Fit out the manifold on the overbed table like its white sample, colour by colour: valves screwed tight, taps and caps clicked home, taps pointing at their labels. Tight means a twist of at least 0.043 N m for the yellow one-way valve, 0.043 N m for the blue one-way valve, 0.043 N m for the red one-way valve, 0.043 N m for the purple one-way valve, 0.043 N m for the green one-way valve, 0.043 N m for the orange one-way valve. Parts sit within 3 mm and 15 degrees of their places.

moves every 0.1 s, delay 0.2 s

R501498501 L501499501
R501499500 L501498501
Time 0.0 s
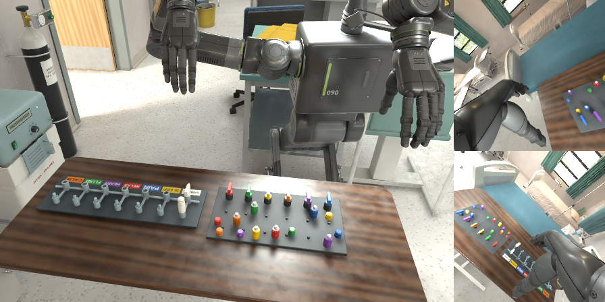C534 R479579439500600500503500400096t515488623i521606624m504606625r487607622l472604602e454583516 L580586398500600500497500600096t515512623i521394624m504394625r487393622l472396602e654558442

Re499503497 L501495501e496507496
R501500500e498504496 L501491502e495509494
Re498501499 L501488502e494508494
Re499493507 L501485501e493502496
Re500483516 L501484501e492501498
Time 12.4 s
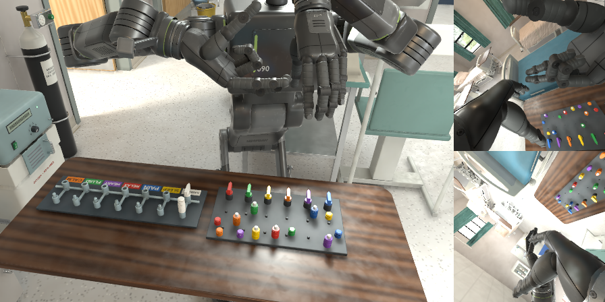C534 R515547384592463485534592480096t515488623i523606624m506606625r490540566l479539560e418566455 L533568393500600500490500600096t515512623i521394624m504394625r487393622l472396602e595561438

R571545533488479530500e540475471
R563537534489481524500e537477477
R547531530491484519500e531482483
R532525524493488514500e525486488
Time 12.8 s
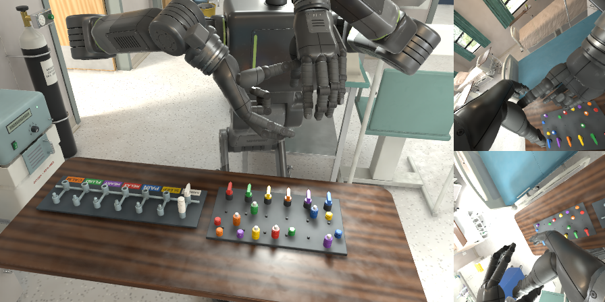C534 R534572393597519515489591460096t515488623i523606624m506606625r490540566l479539560e432556444 L533568393500600500490500600096t515512623i521394624m504394625r487393622l472396602e595561438

R520516517495492509500e518490492
R511509510497495505500
hold
R502500502500500501500
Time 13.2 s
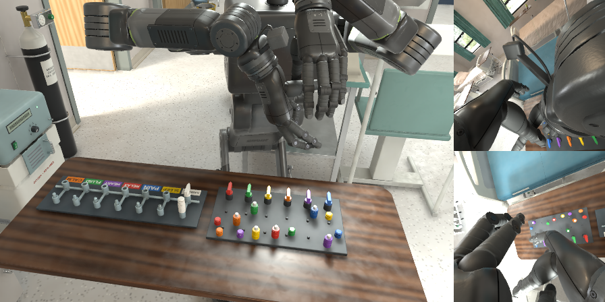C534 R545582401589537527480584449096t515488623i523606624m506606625r490540566l479539560e440552441 L533568393500600500491500600096t515512623i521394624m504394625r487393622l472396602e595561438

hold
hold
R500499501
R499503500498499504500
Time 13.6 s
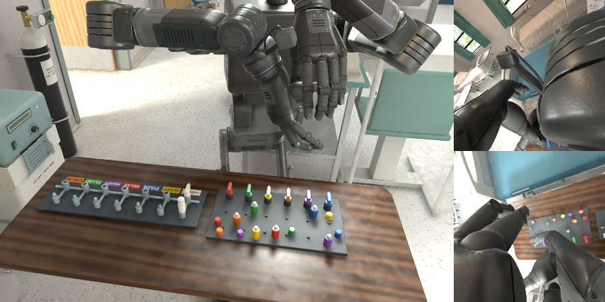C534 R545583402588539527479583449096t515488623i523606624m506606625r490540566l479539560e440552441 L533568393500600500491500600096t515512623i521394624m504394625r487393622l472396602e595561438

R495511498493496512500
R491518495489493521500e513492496
R489517493489493521500e514494495
R493510495493496514500
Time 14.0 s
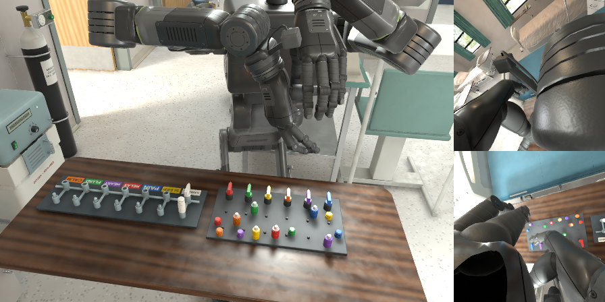C534 R543587401581552528471576442096t515488623i523606624m506606625r490540566l479539560e442550440 L533568393500600500491500600096t515512623i521394624m504394625r487393622l472396602e595561438

hold
R500499501499500501500
hold
hold
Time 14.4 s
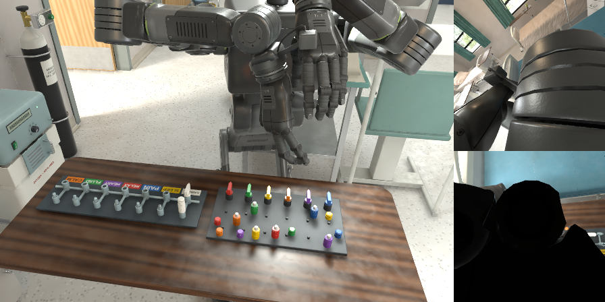C534 R541591399572563527464568436096t515488623i523606624m506606625r490540566l479539560e445549439 L533568393500600500490500600096t515512623i521394624m504394625r487393622l472396602e595561438

L511496502e512494502
L522492502e523488505
L539487502e540481510
R502500502 L549485504e549476516
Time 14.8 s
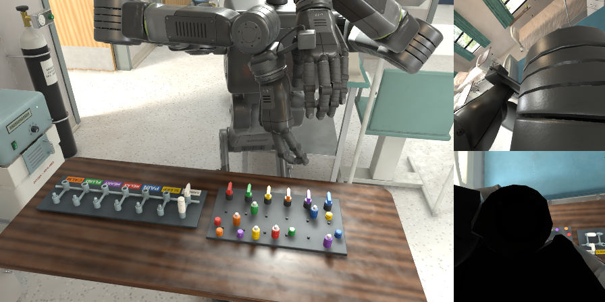C534 R540590399573563527464568436096t515488623i523606624m506606625r490540566l479539560e445548439 L536567393500600500491500600096t515512623i521394624m504394625r487393622l472396602e599559439

L558483510e558473523
R500498501499500501500 L560484517e561474530
R496499499498499504500 L559490525e560478535
R492499496497499509500 L556493530e557484538
